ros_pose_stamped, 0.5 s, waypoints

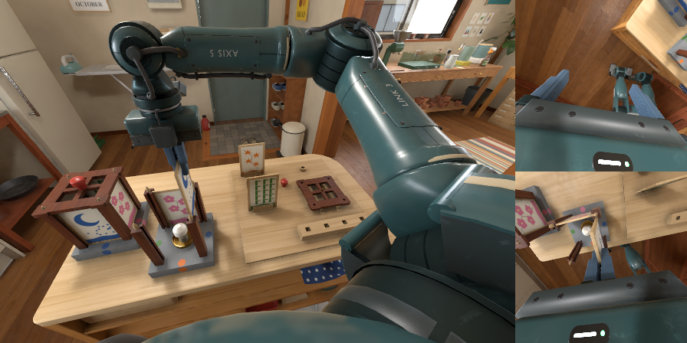R 440 -96 280, -1 0 -100, -39 -92 0, 4. L 352 385 342, 0 0 -100, 0 -100 0, 110. Base. Head -35 40. Camera 99 -49 528, 63 -44 -64, -57 -82 0
right_pose: {position: {x: 0.4401, y: -0.0956, z: 0.2799}, orientation: {x: 0.980, y: -0.200, z: -0.006, w: 0.000}}
right_gripper: {position: 0.0035}
left_pose: {position: {x: 0.3516, y: 0.3847, z: 0.3423}, orientation: {x: 1.000, y: 0.001, z: 0.000, w: 0.000}}
left_gripper: {position: 0.1100}
base: {forward: 0.0000, left: 0.0000, turn_left: 0.000}
head: {pan: -0.610, tilt: 0.697}

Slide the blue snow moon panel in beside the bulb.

right_pose: {position: {x: 0.4389, y: -0.0957, z: 0.1853}, orientation: {x: 0.980, y: -0.200, z: -0.005, w: 0.000}}
right_gripper: {position: 0.0000}
left_pose: {position: {x: 0.3517, y: 0.3846, z: 0.3422}, orientation: {x: 1.000, y: 0.001, z: 0.000, w: 0.000}}
base: {forward: -0.0002, left: -0.0002, turn_left: 0.000}
